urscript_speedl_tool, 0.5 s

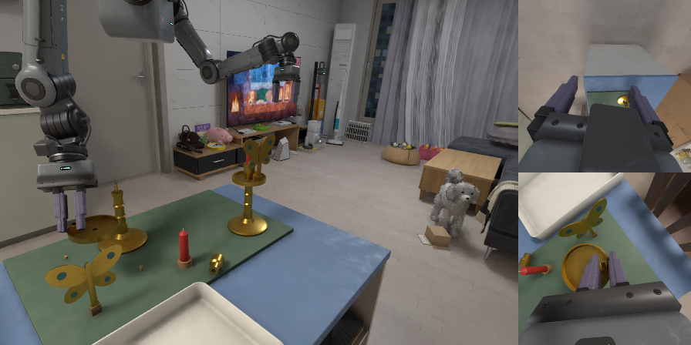R -349 308 500, 20 84 -50, -92 0 -38, 19. L 107 124 1195, -2 98 -17, 64 -12 -76, 94. Base. Camera 456, 2 34 94, 100 -5 0

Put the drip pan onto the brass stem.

speedl(in_tool([0.016, -0.059, -0.110, 0.80, 0.00, -1.25]), a=5) # right
rq_move(255) # right
speedl(in_tool([0.000, 0.000, 0.000, 0.00, 0.00, 0.00]), a=5) # left
rq_move(0) # left
set_base([0.000, 0.000, 0.000])
